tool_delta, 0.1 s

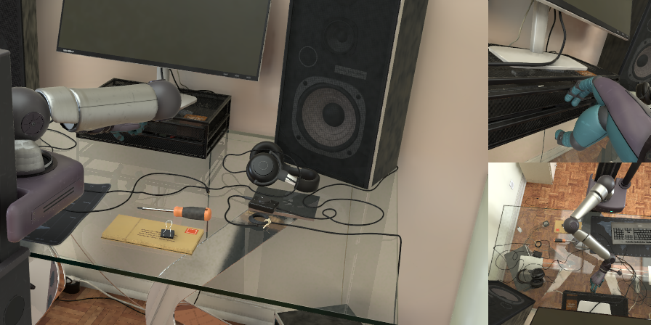R -286 729 1892, 14 76 63, 78 -48 41, 52, tips 15 13 124, 24 80 125, 6 80 125, -10 40 66, -22 39 59. Camera 796, 3 39 92, 100 -9 0

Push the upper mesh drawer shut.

R499499500501500499501t500499500i501503500m500500500r500499500l500500500
